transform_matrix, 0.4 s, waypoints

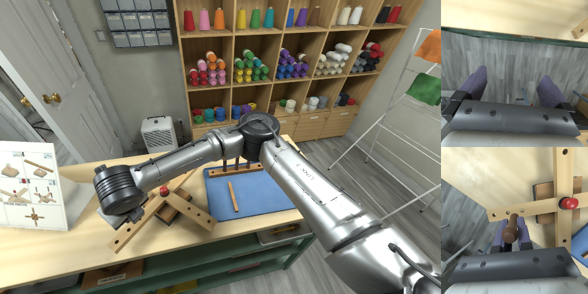R 557 -61 1019, 36 6 -93, 18 -98 0, 14. L 596 270 1105, 21 -19 -96, -64 -77 1, 94. Base. Camera 217 -61 1470, 50 -54 -67, -73 -68 0
right matrix: 0.914 0.180 0.363 0.557 0.168 -0.984 0.063 -0.061 0.369 0.004 -0.930 1.019; gripper: 0.014
left matrix: 0.737 -0.643 0.210 0.596 -0.614 -0.766 -0.189 0.270 0.282 0.010 -0.959 1.105; gripper: 0.094
base: 0.000 0.000 0.000

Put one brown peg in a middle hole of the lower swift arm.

right matrix: 0.907 0.211 0.366 0.557 0.196 -0.978 0.079 -0.041 0.374 0.000 -0.927 0.996; gripper: 0.000
left matrix: 0.737 -0.643 0.210 0.596 -0.614 -0.766 -0.189 0.270 0.283 0.010 -0.959 1.106
